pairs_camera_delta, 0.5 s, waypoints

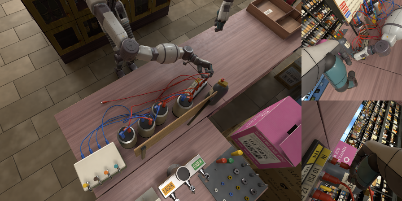R 429 -168 1259, 21 94 -27, 98 -19 11, 0, tips 25 49 133, 28 65 135, 9 55 79. L 457 -507 1188, -4 41 91, 11 -91 41, 11, tips 24 -36 133, 26 -80 135, 9 -55 93. Base. Camera 1184, 4 -40 -91

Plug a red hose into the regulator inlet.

R: position x=+0 y=+0 z=+0 rotation rx=+0.1 ry=-0.1 rz=+0.0 grip=+1 thumb thumb_x=+2 thumb_y=+19 thumb_z=-11 index index_x=+4 index_y=-17 index_z=-11 middle middle_x=+0 middle_y=+0 middle_z=+0 | L: position x=+0 y=+0 z=+0 grip=-1 thumb thumb_x=+0 thumb_y=+0 thumb_z=+0 index index_x=+0 index_y=+0 index_z=+0 middle middle_x=-1 middle_y=+0 middle_z=-1
